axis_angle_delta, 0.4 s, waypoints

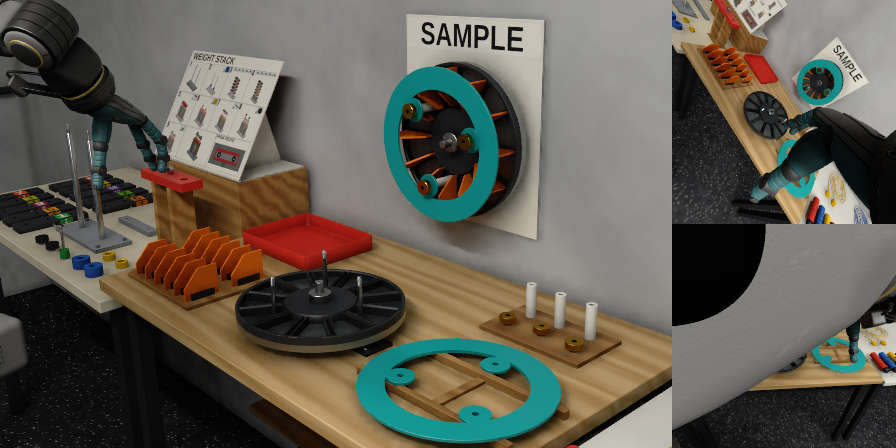R 225 -305 1169, 0 0 -100, 100 0 0, 81, tips 13 -10 103, 18 89 104, 3 90 105. Base. Camera -464 -1120 1430, 77 55 -31, 57 -82 -4

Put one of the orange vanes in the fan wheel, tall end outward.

position: 0.4 0.0 -0.1; rotation: 0.20 0.97 0.12 0.2
base: 7.9 -2.1 -6.3
